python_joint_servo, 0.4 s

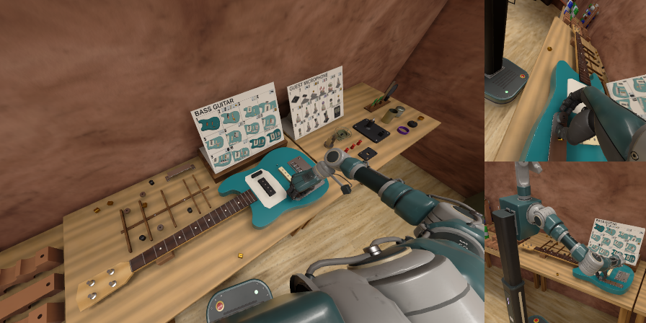R joints 5 62 -25 82 103 -68 -97, 385 -355 74, 1 0 -100, 6 100 1, 27, tips 15 26 124, 24 68 125, 6 67 125, -10 40 66, -21 39 60. Torso joints 855. Base. Head -17 53. Camera 122 -29 768, 58 -18 -80, -30 -95 0
arm.servo_j([0.089, 1.088, -0.436, 1.434, 1.802, -1.190, -1.694])
arm.gripper.move(0.027)
arm.move_thumb(0.015, 0.026, 0.124)
arm.move_index(0.024, 0.068, 0.125)
arm.move_middle(0.006, 0.067, 0.125)
arm.move_ring(-0.010, 0.040, 0.066)
arm.move_little(-0.021, 0.039, 0.060)
torso.move(0.855)
base.move(0.000, 0.000, 0.000)
head.move(-0.301, 0.921)

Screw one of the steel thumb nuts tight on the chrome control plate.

arm.servo_j([0.342, 0.983, -0.591, 1.296, 1.646, -1.568, -2.097])
arm.gripper.move(0.015)
arm.move_thumb(0.015, 0.033, 0.124)
arm.move_index(0.024, 0.066, 0.125)
arm.move_middle(0.006, 0.060, 0.125)
head.move(-0.303, 0.921)
